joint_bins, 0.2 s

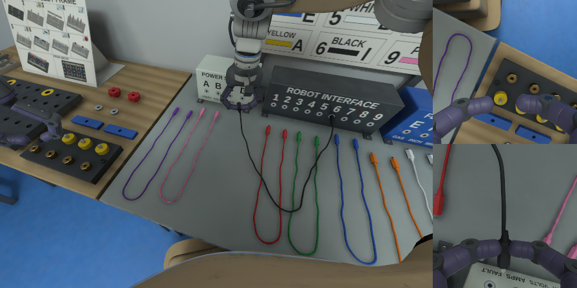R joints 123 4 -121 71 -72 36 77, 477 -150 72, 1 0 -100, 21 98 0, 6, tips 0 -11 129, 0 11 130. L joints 152 34 -122 113 -77 44 71, 347 275 176, 0 0 -100, 0 100 0, 22, tips 0 19 130, 0 -19 130. Torso joints 375. Base. Camera 109 -11 415, 59 -11 -80, -18 -98 0

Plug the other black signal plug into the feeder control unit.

141 163 132 181 131 116 133 0 128 128 128 128 128 128 128 128 128 128 128 128 128 44 128 128 128 128 128 128 128 128 128 128
